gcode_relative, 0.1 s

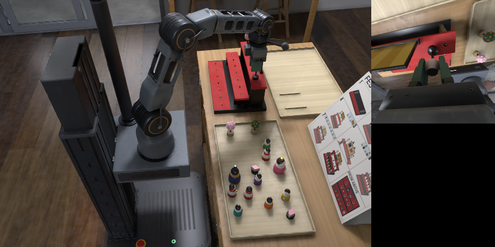R 474 212 187, -1 0 -100, -4 -100 0, 27. Base. Camera 175 -831 962, 0 70 -72, 100 -6 -6

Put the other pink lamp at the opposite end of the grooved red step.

G91 G1 X0.0 Y0.0 Z0.0 A0.0 B0.0 C0.0 S41.8
